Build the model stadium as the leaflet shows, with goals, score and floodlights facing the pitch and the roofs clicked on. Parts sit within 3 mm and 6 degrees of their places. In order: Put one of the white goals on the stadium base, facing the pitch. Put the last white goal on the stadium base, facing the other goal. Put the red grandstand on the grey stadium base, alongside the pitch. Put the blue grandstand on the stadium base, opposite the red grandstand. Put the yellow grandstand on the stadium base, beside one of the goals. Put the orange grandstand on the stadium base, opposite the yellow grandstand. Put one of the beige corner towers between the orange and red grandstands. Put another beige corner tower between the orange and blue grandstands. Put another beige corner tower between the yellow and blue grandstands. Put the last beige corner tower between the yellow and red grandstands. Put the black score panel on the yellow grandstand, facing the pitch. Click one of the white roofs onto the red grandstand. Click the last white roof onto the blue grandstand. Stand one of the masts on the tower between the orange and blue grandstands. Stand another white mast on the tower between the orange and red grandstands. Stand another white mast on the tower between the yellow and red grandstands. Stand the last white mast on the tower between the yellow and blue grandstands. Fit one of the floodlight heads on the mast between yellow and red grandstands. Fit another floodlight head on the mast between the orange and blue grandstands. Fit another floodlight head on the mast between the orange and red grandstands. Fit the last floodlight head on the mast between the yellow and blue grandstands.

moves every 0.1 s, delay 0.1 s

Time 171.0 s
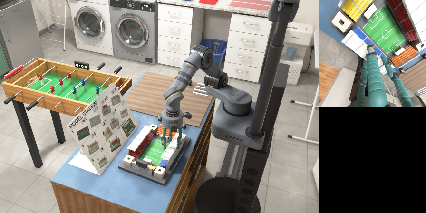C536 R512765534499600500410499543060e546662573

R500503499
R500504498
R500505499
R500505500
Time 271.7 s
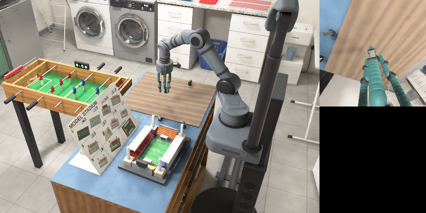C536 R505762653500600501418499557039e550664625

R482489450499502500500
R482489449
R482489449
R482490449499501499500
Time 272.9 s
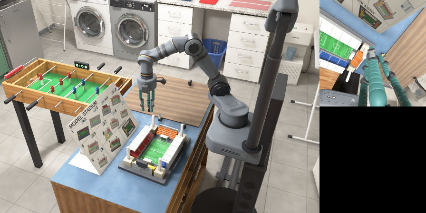C536 R482749590500600501421500561039e538656592

R482493449500501500500
R481494449
R481494449499501500500
R482494449
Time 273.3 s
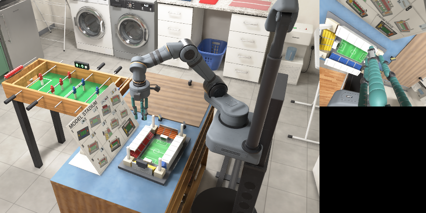C536 R473746566501600501422500562039e530659581

R482494449500501501500
R481495448500501501500
R481496448500501501500
R481497449500501501500
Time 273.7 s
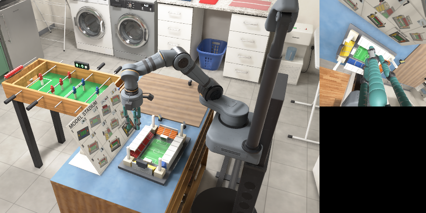C536 R465743543501600500423500564039e520662567

R482499451
R485503458500501501500
R488506467
R493507481
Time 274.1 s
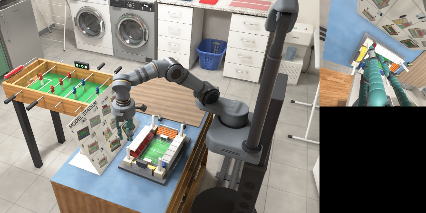C536 R458744524500600501424500565039e511668552

R497506493
R499503499
hold
hold
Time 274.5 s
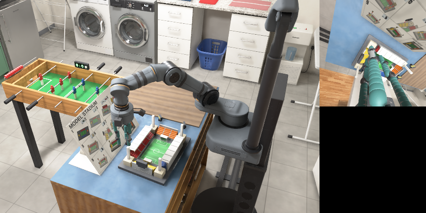C536 R457746520500600500424499565039e509670548

hold
hold
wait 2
R500501500
R500503500
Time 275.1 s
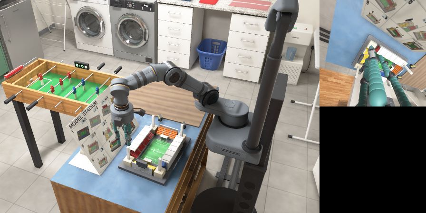C536 R457746520500600500424499565039e509670548

R499505500500501500500
R499505500
R499505500e498506501
R500506500
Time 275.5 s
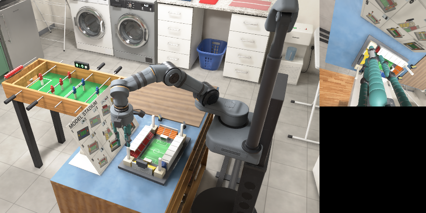C536 R456748520500600500424499565039e508671548

R500506501500501500500
R500505500
R500506500
R500506500
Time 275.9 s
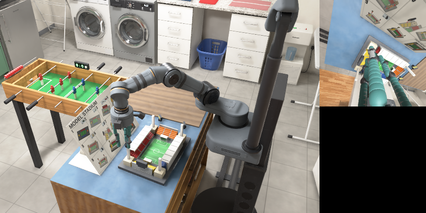C536 R456750520500600501425499566039e508673548

R500506501
R500506500
R500505500
R500504500
